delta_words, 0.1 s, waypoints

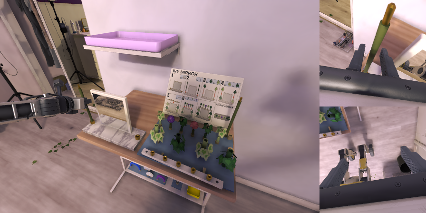R 405 102 129, 0 100 0, 93 0 -36, 110. L -367 353 553, 5 45 89, 100 0 -5, 32. Base. Head 21 35. Camera 516, 0 57 82, 100 0 0

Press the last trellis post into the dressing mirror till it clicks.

R away 1 L right 3 up 16 near 29 tipnear 1 B500500500 E500500
